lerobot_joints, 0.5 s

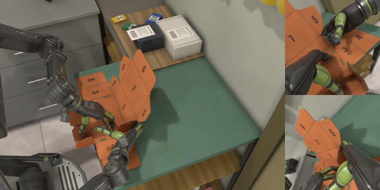R joints 7 41 -19 101 105 -47 34, 429 -118 845, -19 98 -10, 93 15 -35, 96, tips 15 -36 106, 22 134 102, 4 131 108, -13 131 104, -30 123 86. L joints 50 12 -84 113 19 -90 84, 357 -83 781, -7 -12 -99, -98 19 4, 96, tips 15 12 123, 21 -102 125, 4 -107 125, -13 -107 122, -28 -105 102. Torso joints 371. Base. Camera 306 -730 1728, 22 60 -77, 93 -36 -1
{"right_j1.pos": 6.9, "right_j2.pos": 40.8, "right_j3.pos": -19.2, "right_j4.pos": 101.1, "right_j5.pos": 104.7, "right_j6.pos": -47.1, "right_j7.pos": 33.6, "right_grip.pos": 100, "right_thumb_x.pos": 14.7, "right_thumb_y.pos": -35.9, "right_thumb_z.pos": 106.3, "right_index_x.pos": 21.6, "right_index_y.pos": 134.5, "right_index_z.pos": 102.2, "right_middle_x.pos": 4.2, "right_middle_y.pos": 130.8, "right_middle_z.pos": 107.6, "right_ring_x.pos": -12.6, "right_ring_y.pos": 130.7, "right_ring_z.pos": 104.4, "right_little_x.pos": -30.1, "right_little_y.pos": 122.9, "right_little_z.pos": 86.0, "left_j1.pos": 50.2, "left_j2.pos": 11.9, "left_j3.pos": -84.2, "left_j4.pos": 113.5, "left_j5.pos": 18.8, "left_j6.pos": -90.4, "left_j7.pos": 83.5, "left_grip.pos": 100, "left_thumb_x.pos": 15.2, "left_thumb_y.pos": 12.4, "left_thumb_z.pos": 122.6, "left_index_x.pos": 21.2, "left_index_y.pos": -102.0, "left_index_z.pos": 125.4, "left_middle_x.pos": 4.2, "left_middle_y.pos": -106.9, "left_middle_z.pos": 124.8, "left_ring_x.pos": -12.6, "left_ring_y.pos": -106.8, "left_ring_z.pos": 121.9, "left_little_x.pos": -28.5, "left_little_y.pos": -104.7, "left_little_z.pos": 102.0, "t1.pos": 371.2, "forward.pos": 0.0, "left.pos": 0.0, "turn_left.pos": 0.0}

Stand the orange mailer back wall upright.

{"right_j1.pos": -2.0, "right_j2.pos": 31.5, "right_j3.pos": -10.1, "right_j4.pos": 96.8, "right_j5.pos": 114.8, "right_j6.pos": -52.6, "right_j7.pos": 0.1, "right_grip.pos": 100, "right_thumb_x.pos": 14.6, "right_thumb_y.pos": -36.0, "right_thumb_z.pos": 106.1, "right_index_x.pos": 21.0, "right_index_y.pos": 126.1, "right_index_z.pos": 109.6, "right_middle_x.pos": 3.9, "right_middle_y.pos": 130.1, "right_middle_z.pos": 107.9, "right_ring_x.pos": -12.6, "right_ring_y.pos": 130.9, "right_ring_z.pos": 104.3, "right_little_x.pos": -30.8, "right_little_y.pos": 124.8, "right_little_z.pos": 83.3, "left_j1.pos": 49.6, "left_j2.pos": 12.2, "left_j3.pos": -83.7, "left_j4.pos": 111.6, "left_j5.pos": 22.0, "left_j6.pos": -88.9, "left_j7.pos": 82.4, "left_grip.pos": 100, "left_thumb_x.pos": 15.2, "left_thumb_y.pos": 11.9, "left_thumb_z.pos": 123.4, "left_index_x.pos": 21.3, "left_index_y.pos": -105.8, "left_index_z.pos": 123.9, "left_middle_x.pos": 5.1, "left_middle_y.pos": -102.0, "left_middle_z.pos": 127.8, "left_ring_x.pos": -12.6, "left_ring_y.pos": -106.8, "left_ring_z.pos": 121.9, "left_little_x.pos": -27.7, "left_little_y.pos": -105.3, "left_little_z.pos": 102.0, "t1.pos": 370.8, "forward.pos": -0.2, "left.pos": 0.0, "turn_left.pos": 0.0}
